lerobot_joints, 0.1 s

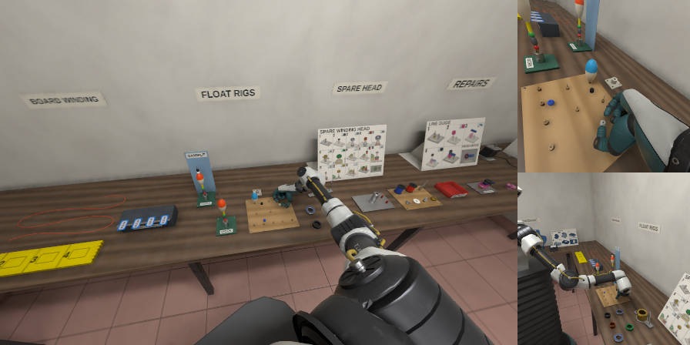R joints 19 42 63 80 -69 -34, 461 -449 14, -11 39 -92, 97 26 0, 10, tips 17 29 107, 18 65 108, 6 43 74, -10 40 66, -21 39 60. Torso joints 378. Base. Head -34 40. Camera 71 -53 708, 62 -42 -66, -56 -83 1
{"j1.pos": 19.3, "j2.pos": 42.4, "j3.pos": 62.6, "j4.pos": 79.6, "j5.pos": -68.7, "j6.pos": -33.7, "grip.pos": 11, "thumb_x.pos": 17.2, "thumb_y.pos": 28.7, "thumb_z.pos": 106.6, "index_x.pos": 17.6, "index_y.pos": 64.9, "index_z.pos": 107.8, "middle_x.pos": 6.0, "middle_y.pos": 43.2, "middle_z.pos": 74.5, "ring_x.pos": -10.0, "ring_y.pos": 40.0, "ring_z.pos": 66.2, "little_x.pos": -21.4, "little_y.pos": 39.0, "little_z.pos": 59.5, "t1.pos": 377.7, "forward.pos": 0.0, "left.pos": 0.0, "turn_left.pos": 0.0, "pan.pos": -34.0, "tilt.pos": 40.3}

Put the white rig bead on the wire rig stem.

{"j1.pos": 20.6, "j2.pos": 41.4, "j3.pos": 59.3, "j4.pos": 79.7, "j5.pos": -68.5, "j6.pos": -36.4, "grip.pos": 11, "thumb_x.pos": 17.1, "thumb_y.pos": 30.3, "thumb_z.pos": 106.6, "index_x.pos": 17.5, "index_y.pos": 63.9, "index_z.pos": 107.7, "middle_x.pos": 6.0, "middle_y.pos": 43.7, "middle_z.pos": 74.4, "ring_x.pos": -10.1, "ring_y.pos": 40.5, "ring_z.pos": 66.3, "little_x.pos": -20.7, "little_y.pos": 39.1, "little_z.pos": 59.6, "t1.pos": 377.6, "forward.pos": 0.0, "left.pos": 0.0, "turn_left.pos": 0.0, "pan.pos": -33.9, "tilt.pos": 40.2}
